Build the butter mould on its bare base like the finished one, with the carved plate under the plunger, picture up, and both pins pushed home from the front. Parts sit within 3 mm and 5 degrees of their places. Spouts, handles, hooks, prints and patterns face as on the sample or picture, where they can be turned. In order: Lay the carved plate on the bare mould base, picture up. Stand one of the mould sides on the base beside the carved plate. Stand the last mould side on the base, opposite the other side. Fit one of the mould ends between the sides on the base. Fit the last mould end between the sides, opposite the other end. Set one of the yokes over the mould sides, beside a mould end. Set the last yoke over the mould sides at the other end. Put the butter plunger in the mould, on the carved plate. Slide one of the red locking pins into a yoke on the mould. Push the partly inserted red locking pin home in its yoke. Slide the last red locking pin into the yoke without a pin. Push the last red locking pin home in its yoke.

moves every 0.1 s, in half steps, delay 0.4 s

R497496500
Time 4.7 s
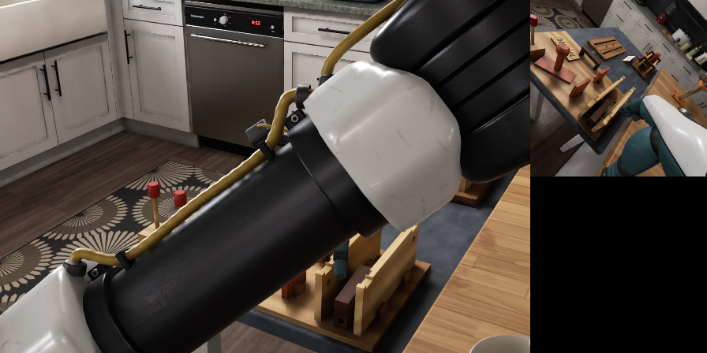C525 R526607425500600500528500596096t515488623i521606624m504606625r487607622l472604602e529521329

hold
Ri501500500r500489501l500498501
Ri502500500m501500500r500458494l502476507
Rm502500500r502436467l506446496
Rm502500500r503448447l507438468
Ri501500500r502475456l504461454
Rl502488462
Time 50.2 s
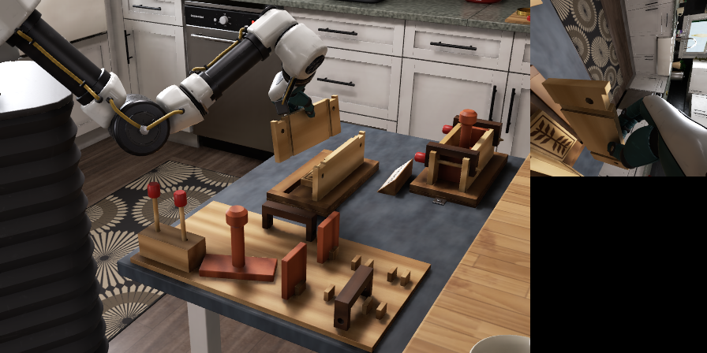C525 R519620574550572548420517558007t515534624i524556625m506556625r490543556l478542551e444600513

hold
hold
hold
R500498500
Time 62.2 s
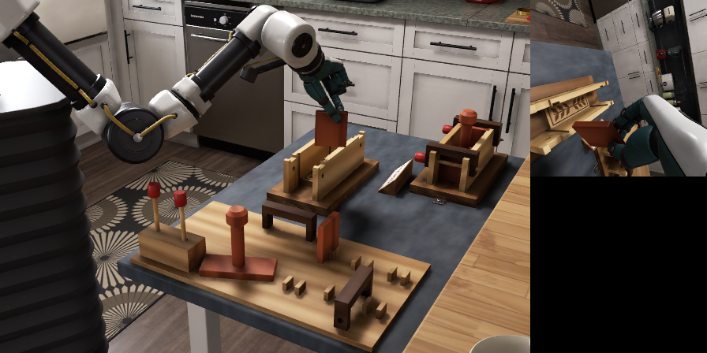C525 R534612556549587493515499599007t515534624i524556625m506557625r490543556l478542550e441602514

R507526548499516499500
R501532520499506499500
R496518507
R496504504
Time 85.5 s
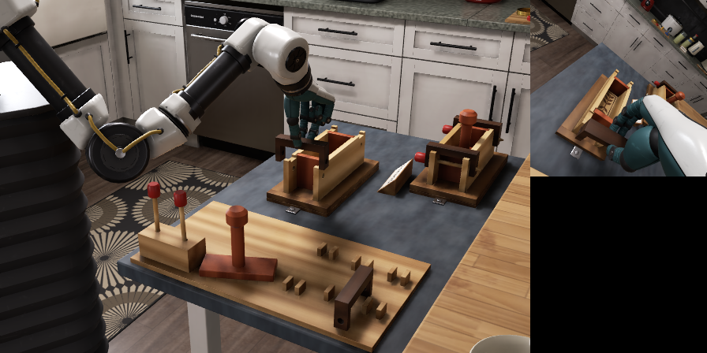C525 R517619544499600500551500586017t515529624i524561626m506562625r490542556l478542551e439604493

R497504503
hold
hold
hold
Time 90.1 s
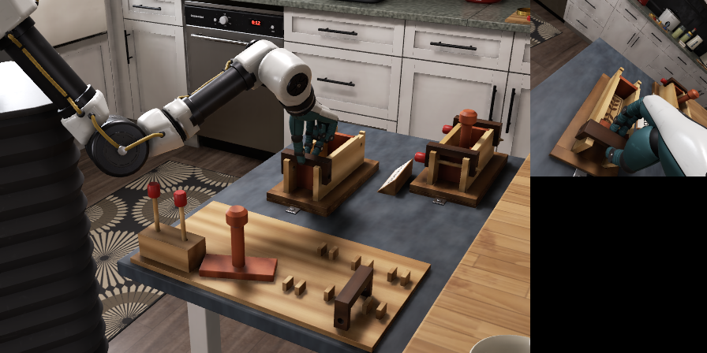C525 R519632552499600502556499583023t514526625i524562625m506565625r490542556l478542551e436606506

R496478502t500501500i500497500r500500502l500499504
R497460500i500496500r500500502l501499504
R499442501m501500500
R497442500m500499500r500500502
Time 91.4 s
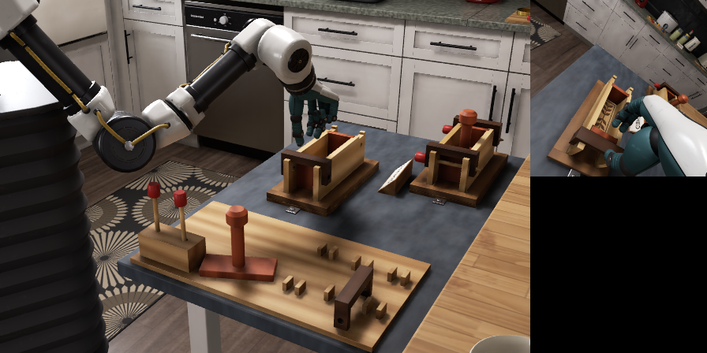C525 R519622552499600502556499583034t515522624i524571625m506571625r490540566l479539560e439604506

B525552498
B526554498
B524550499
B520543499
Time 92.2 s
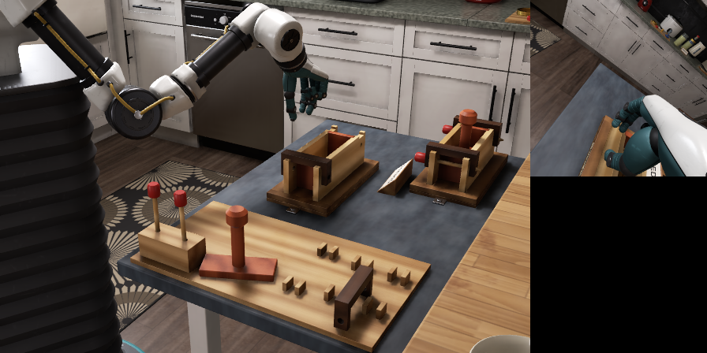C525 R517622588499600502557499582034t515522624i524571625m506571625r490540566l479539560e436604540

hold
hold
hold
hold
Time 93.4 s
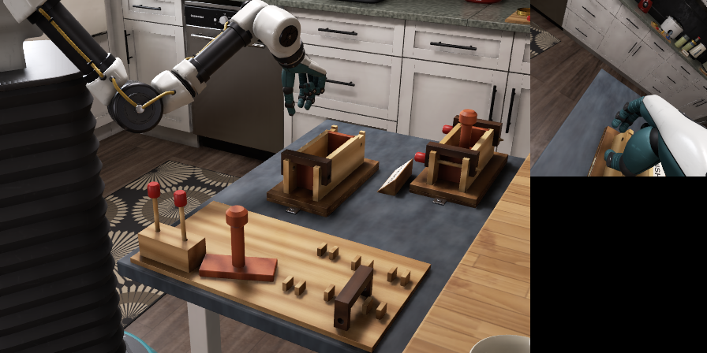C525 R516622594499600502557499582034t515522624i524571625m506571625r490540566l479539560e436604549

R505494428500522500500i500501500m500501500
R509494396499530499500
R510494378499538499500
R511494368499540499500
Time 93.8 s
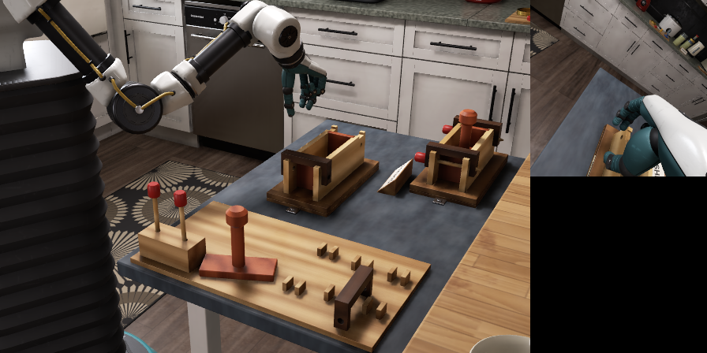C525 R517622592499600502559499581043t515518624i524576625m506576625r490540566l479539560e436604548

R512496367500542500500
R514498365500542500500
R512500367500542500500
R512502367499540501500
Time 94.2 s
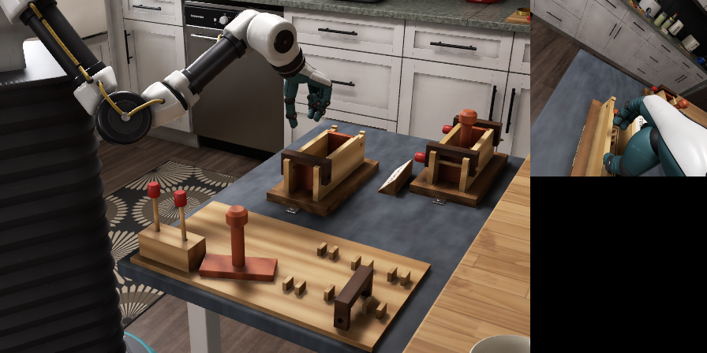C525 R519621571500600502575499567045t515517624i524577625m506577625r490540566l479539560e434604530

R512504367499540501500
R512508367499542499500
R514510368499542499500
R513514369499542499500
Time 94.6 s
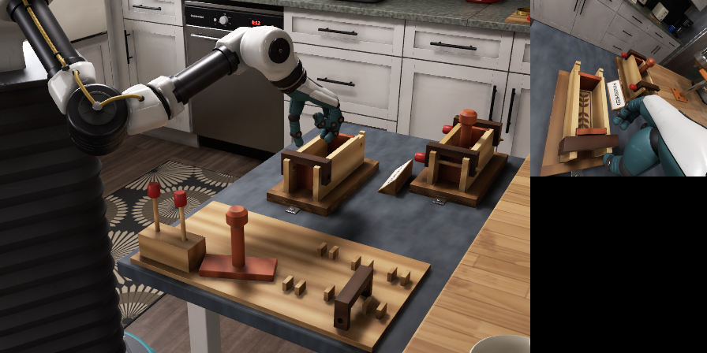C525 R522622545500600502590499543045t515517624i524577625m506577625r490540566l479539560e430593503

R515516366499542501500
R514520368499542501500
R514520368499542501500
R511524368499540499500
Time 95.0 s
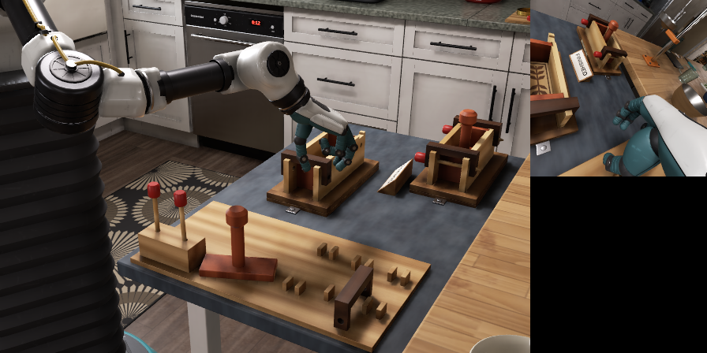C525 R525624519500600501599499517045t515517624i524577625m506577625r490540566l479539560e426575483

R511524368499540499500
R511526368497540500500
R511526374499540501500
R509526394499536501500
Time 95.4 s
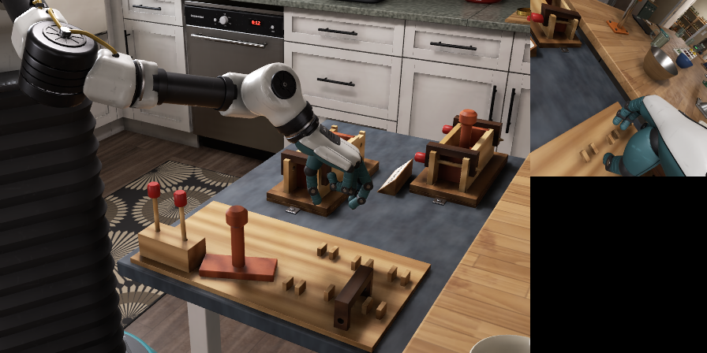C525 R529628492500600501599500489045t515517624i524577625m506577625r490540566l479539560e426562477

R506522415497528500500
R504514449497518500500
R501506476
R497500494500504500500
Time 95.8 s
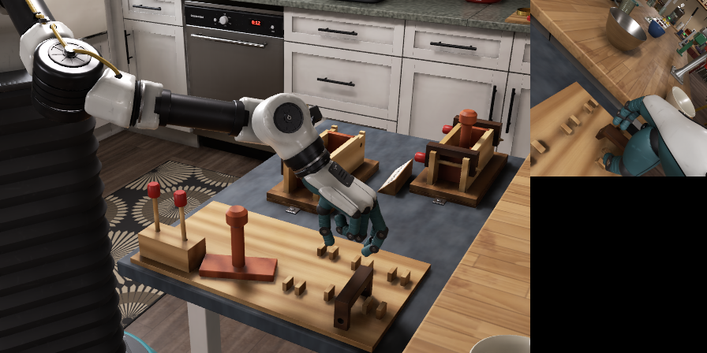C525 R531634466500600501593500463045t515517624i524577625m506577625r490540566l479539560e427569481

hold
hold
R497494503
hold
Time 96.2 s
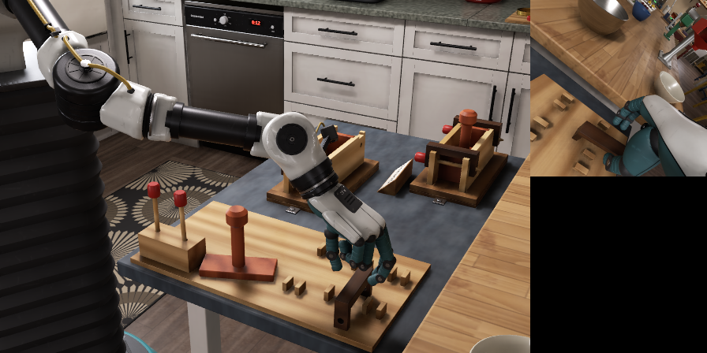C525 R533637456500600500588500453045t515517624i524577625m506577625r490540566l479539560e432575487

R499498504t500505500i500496500m500495500
R499502504499498499500
R499512504i500496500m500495500
R499520504t500504500i500496500m500495500
R499524504i500496500m500495500
R497518503t500503500i500496500m500495500
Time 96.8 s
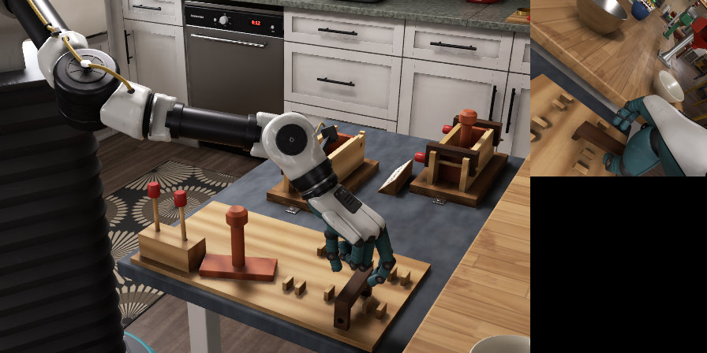C525 R533637456500600501588500452043t515518624i524576625m506576625r490540566l479539560e433575488

R497508503t500503500i500496500m500495500
Rt500503500i500496500m500495500
Rt500503500i500496500m500495500
Rt500504500i500496500m500495500
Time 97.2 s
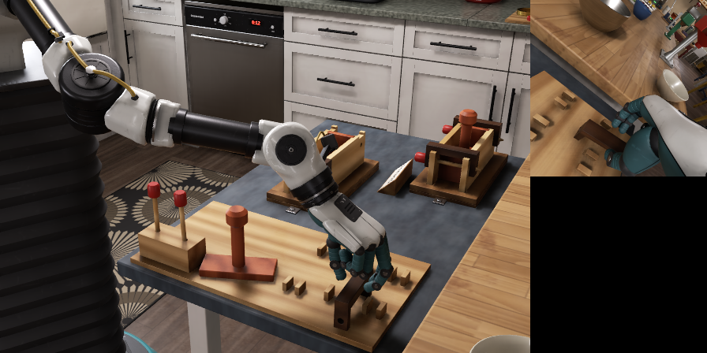C525 R533641457500600500588500453031t515523624i524570625m506569625r490540566l479539560e434578491

Ri500496500m500495500
Rt500499500i500496500m500500499
Ri500496500m500500499
Ri500495500
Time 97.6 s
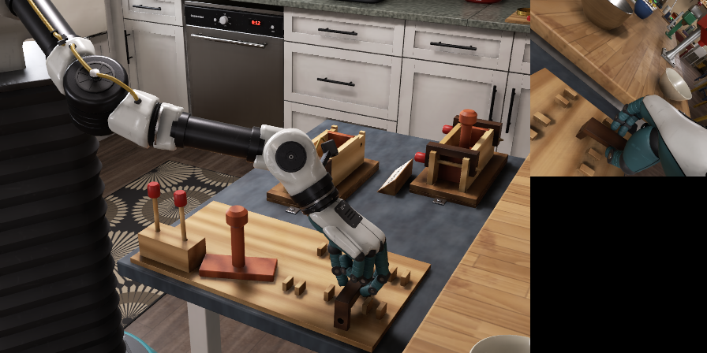C525 R533643457500600500588500453023t515526624i524565625m506563625r490540566l479539560e435579492

Rt500507499i500499500m500496500
Rt501514497i499498499m500494498r500500498l500500498
Rt501518496i499496498m500492497r500500497l501500497
R494494503t501516496
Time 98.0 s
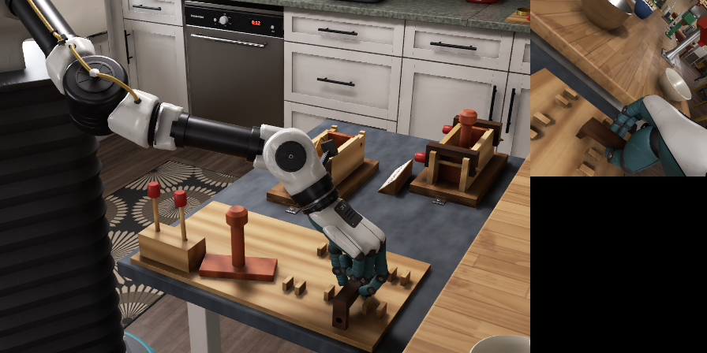C525 R533643457500600500588500453021t515526624i524561625m506561625r490540566l479539560e435579492

R493494504i499493497m499491496r500500497l501501497
Ri499493498r500500497
R496494504l500500498
Rm500492497r500500497l500500498
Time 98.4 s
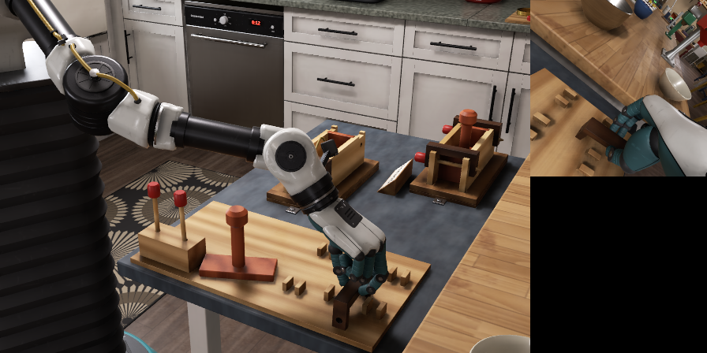C525 R533643457500600500588500453018t515528624i524561625m506560625r490540564l479539558e435579492

hold
R497494503r499501497l500501498
R497486503
R496472504
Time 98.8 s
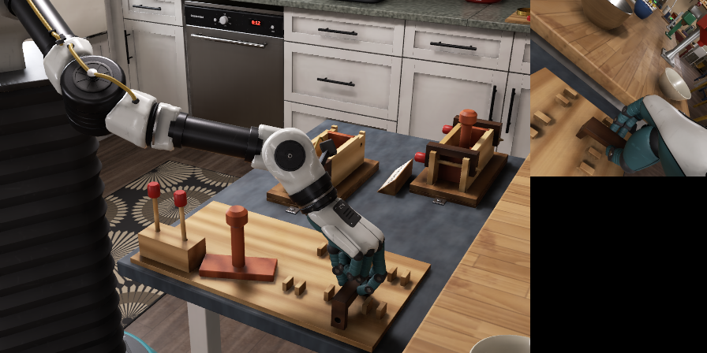C525 R533643457500600500588500453017t515528624i524561625m506560625r491540561l479540555e434579491

R496444516500496500500r500501499l500501498
R497416533499490501500
R502398565499478499500
R505394597500468500500m499491496r500501499
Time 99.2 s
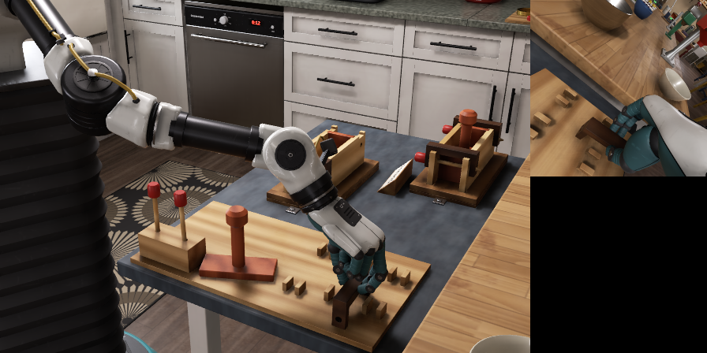C525 R533642457500600500588500453017t515528624i524561625m506560626r490541558l479540553e434579491

R506410626501460501500
R506430640501456501500
R506460646501454501500
R508480644500454500500
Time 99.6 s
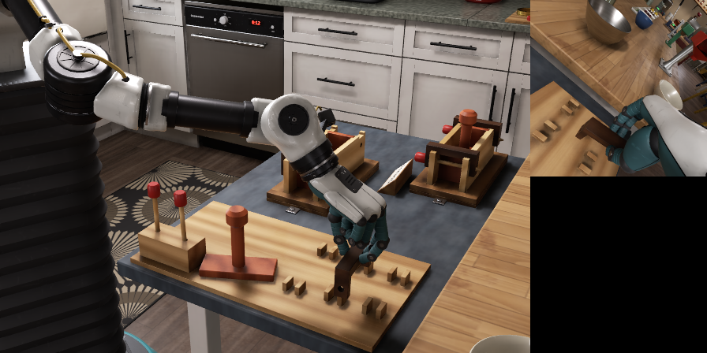C525 R533629462501600499591499459017t515528624i524561625m506560626r490542557l478541551e430569482

R509492643500454500500
R511496644500454500500
R511496644501454501500
R509498645501454501500
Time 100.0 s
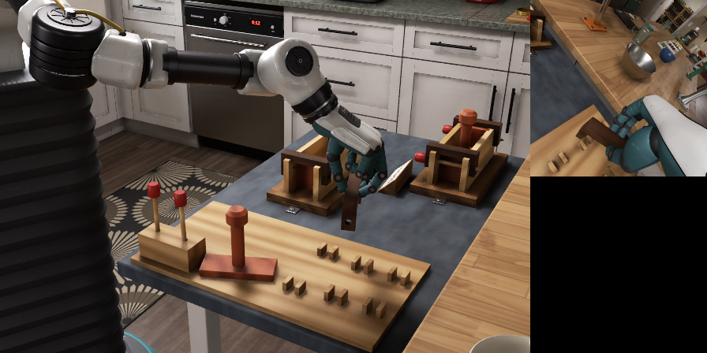C525 R535615488500600499599500486017t515528624i524561625m506560625r490542556l478541551e430558478

R509496643500454500500
R509498643501454499500
R510498641501454499500
R509498643500454500500
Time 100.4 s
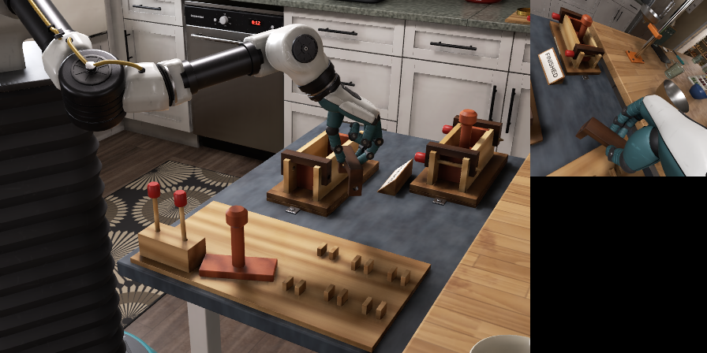C525 R537615515500600500599500517017t515528624i524561625m506560625r490542556l478541551e435578492

R509496643500454500500
R508496641500454500500
R508496638500454500500
R507496636500456500500
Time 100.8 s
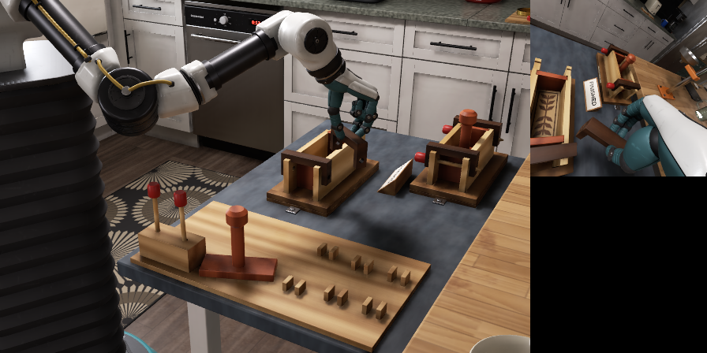C525 R539615543500600500589500546017t515528624i524561625m506560625r490542556l478541551e443590514

R505496620500460500500
R503500596500468497500
R502516559500480497500
R498532531501490499500
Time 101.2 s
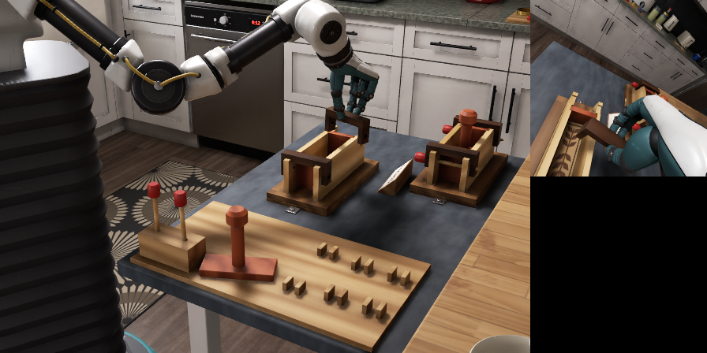C525 R541615570499600500571500571017t515528624i524561625m506560625r490542556l478541551e451590538

R497528509
hold
hold
hold
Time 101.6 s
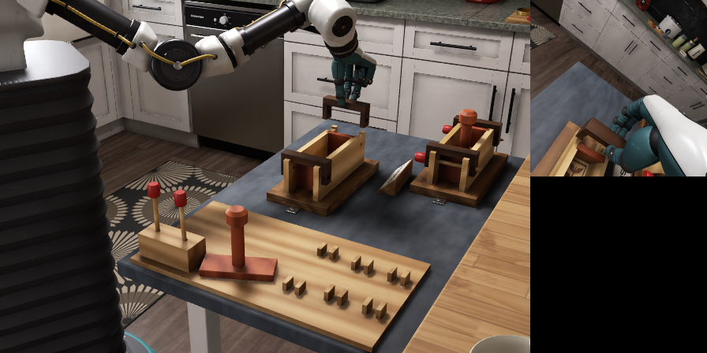C525 R542616590500600500553500585017t515528624i524561625m506560625r490542556l478541551e455585554

hold
R496496502500496500500
R497498503501492499500
R497502503
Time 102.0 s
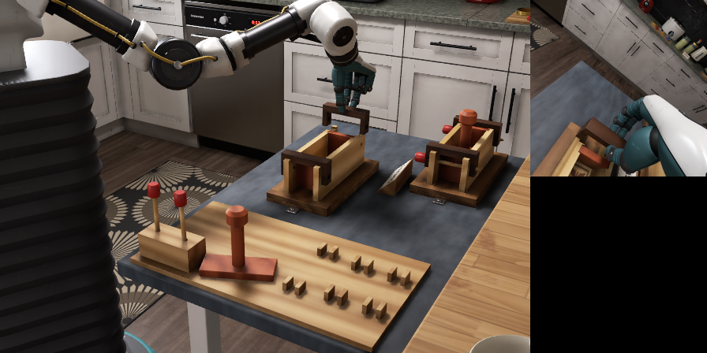C525 R542620591500600500552500586017t515528624i524561625m506560625r490542556l478541551e455585555

R497506500
R497506500
R497506500
R496508502
R496508502
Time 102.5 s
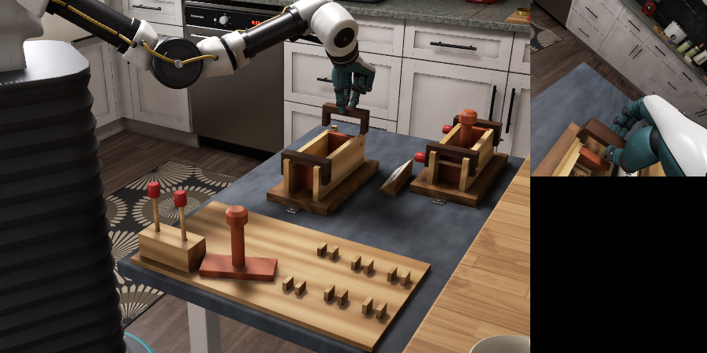C525 R542621591500600501549499587017t515528624i524561625m506560625r490542556l478541551e455584555

R496508502
R497508500
R497508500
R497508500
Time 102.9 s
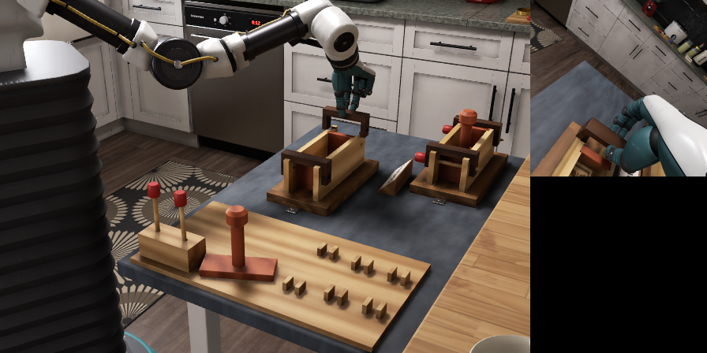C525 R542623591501600501549499587017t515528624i524561625m506560625r490542556l478541551e455585555

R496506502
R496508502
R496508502
R497508500
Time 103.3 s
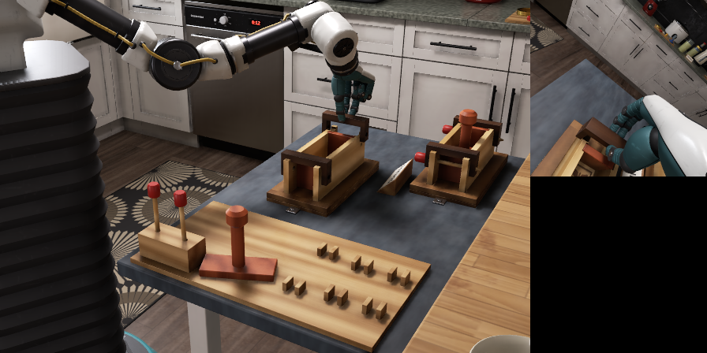C525 R542626591500600501549499587017t515528624i524561625m506560625r490542556l478541551e455585555

R497506500
R497506500
R496506502
R496508502
